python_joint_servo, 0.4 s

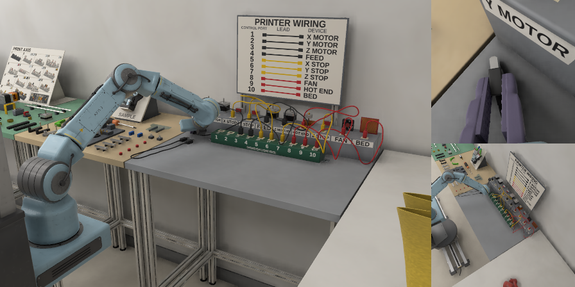R joints -4 54 -37 78 66 84 41, 746 -51 865, 50 60 -62, 77 -64 -1, 12. Torso joints 399. Base. Camera -639 -989 1419, 80 49 -34, 52 -86 -1
arm.servo_j([-0.068, 0.944, -0.639, 1.362, 1.152, 1.468, 0.724])
arm.gripper.move(0.012)
torso.move(0.399)
base.move(0.000, 0.000, 0.000)

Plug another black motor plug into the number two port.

arm.servo_j([-0.076, 0.925, -0.650, 1.354, 1.129, 1.469, 0.748])
arm.gripper.move(0.006)
